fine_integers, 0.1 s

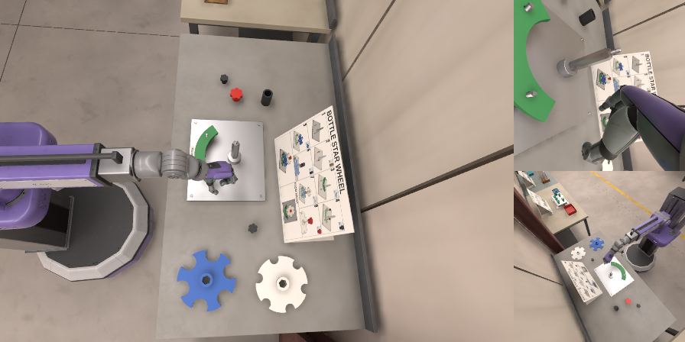R 731 -41 126, 27 -42 -87, 85 53 0, 40, tips 15 7 122, 15 87 123, 6 36 87, -9 32 79, -18 32 70. Base. Camera 702 -308 1054, 14 31 -94, 99 -9 12
73105,-4051,12601,12952,23268,-3422,3965,1492,706,12214,1521,8715,12252,607,3628,8688,-869,3161,7870,-1802,3212,7015,0,0,0

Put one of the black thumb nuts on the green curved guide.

75098,-8253,12114,11118,24338,-2802,3989,1505,692,12215,1513,8713,12225,578,3667,8641,-858,3126,7759,-1768,3207,7011,-9,-20,-1
